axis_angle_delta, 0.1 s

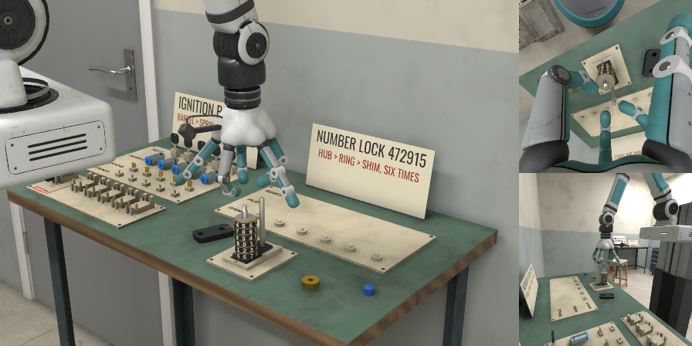R 456 17 134, 0 0 -100, 93 37 0, 42, tips 0 -29 133, 109 -35 133, 17 24 133, -17 24 132, -111 -36 131. Base. Camera -225 -894 593, 58 74 -35, 78 -62 -1

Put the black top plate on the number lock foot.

position: 0.0 0.1 0.5; rotation: -0.10 0.22 0.97 0.4; gripper: 4.3; thumb: 0.0 0.1 0.0; index: 0.4 -0.1 -0.4; middle: 0.0 0.0 0.0; ring: 0.0 0.0 0.0; little: -0.1 0.0 -0.1
base: 0.0 0.0 0.0
